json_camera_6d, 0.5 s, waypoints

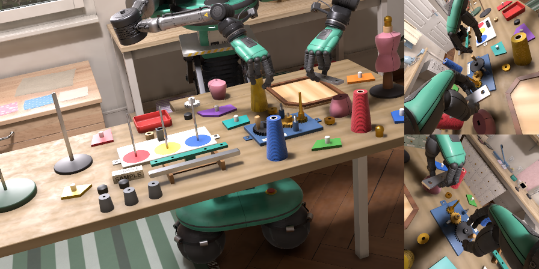R 163 -149 1529, 14 89 43, 66 24 -71, 33, tips 15 22 124, 24 70 126, 6 71 125, -10 40 67, -21 39 60. L 337 -171 1553, 14 90 42, 81 -35 48, 20, tips 14 -28 124, 24 -63 125, 6 -64 125, -10 -42 56, -22 -41 51. Camera 671, -14 -90 -42
{"right": {"position": [0.163, -0.149, 1.529], "rotation": [0.739, -0.378, 0.557, 0.660, 0.239, -0.713], "gripper": 0.033, "thumb": [0.015, 0.022, 0.124], "index": [0.024, 0.070, 0.126], "middle": [0.006, 0.071, 0.125], "ring": [-0.010, 0.040, 0.067], "little": [-0.021, 0.039, 0.060]}, "left": {"position": [0.337, -0.171, 1.553], "rotation": [-0.574, -0.272, 0.773, 0.807, -0.345, 0.478], "gripper": 0.020, "thumb": [0.014, -0.028, 0.124], "index": [0.024, -0.063, 0.125], "middle": [0.006, -0.064, 0.125], "ring": [-0.010, -0.042, 0.056], "little": [-0.022, -0.041, 0.051]}}

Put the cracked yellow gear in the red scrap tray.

{"right": {"position": [0.236, -0.110, 1.503], "rotation": [0.554, -0.424, 0.716, 0.820, 0.129, -0.558], "gripper": 0.031, "thumb": [0.015, 0.023, 0.124], "index": [0.024, 0.070, 0.125], "middle": [0.006, 0.070, 0.125], "ring": [-0.010, 0.040, 0.066], "little": [-0.021, 0.039, 0.060]}, "left": {"position": [0.343, -0.159, 1.560], "rotation": [-0.589, -0.269, 0.763, 0.796, -0.355, 0.490], "gripper": 0.006, "thumb": [0.017, -0.054, 0.115], "index": [0.021, -0.049, 0.120], "middle": [0.005, -0.051, 0.119], "ring": [-0.011, -0.043, 0.056], "little": [-0.021, -0.041, 0.051]}}
